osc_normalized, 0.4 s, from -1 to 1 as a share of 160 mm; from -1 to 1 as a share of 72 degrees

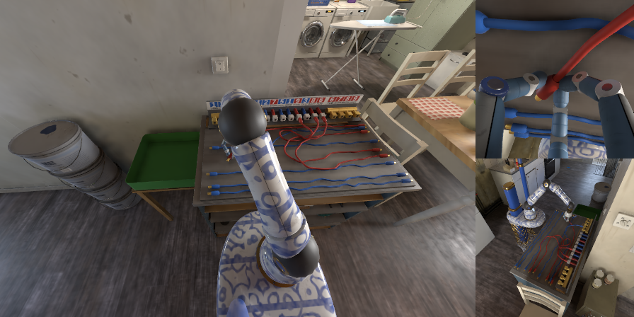R 499 141 35, -18 13 -98, -48 -88 -3, 10, tips 0 -18 145, 9 8 141, -1 9 140. Base. Head -4 53. Camera 15 146 652, 60 -4 -80, -7 -100 0

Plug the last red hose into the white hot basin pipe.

[0.022, -0.154, 0.360, 0.000, -0.003, 0.131, 0.63, 0.000, -0.039, 0.055, 0.037, 0.020, 0.079, -0.037, 0.021, 0.083, 0.000, 0.000, 0.000, 0.000, 0.000]
